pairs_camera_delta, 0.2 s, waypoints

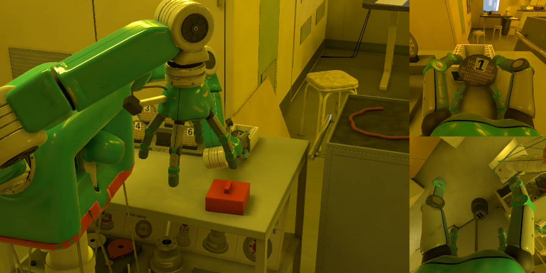R -27 32 931, 1 91 42, 25 -41 88, 126, tips 0 -73 123, 72 0 123, 0 72 123, -72 0 123. L 109 17 1985, 33 -22 92, 70 -59 -40, 72, tips 0 43 123, 43 0 123, 0 -43 123, -43 0 123. Base. Camera 1777, -1 -91 -42

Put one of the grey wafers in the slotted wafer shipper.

R: position x=+0 y=+0 z=+0 thumb thumb_x=+0 thumb_y=+0 thumb_z=+0 index index_x=+0 index_y=+0 index_z=+0 middle middle_x=+0 middle_y=+0 middle_z=+0 ring ring_x=+0 ring_y=+0 ring_z=+0 | L: position x=-4 y=-1 z=-10 rotation rx=-0.1 ry=+0.0 rz=+0.1 grip=+6 thumb thumb_x=+0 thumb_y=+0 thumb_z=+0 index index_x=+0 index_y=+0 index_z=+0 middle middle_x=+0 middle_y=-5 middle_z=+0 ring ring_x=-5 ring_y=+0 ring_z=+0 | base forward=+0 left=+0 turn_left=+0.0
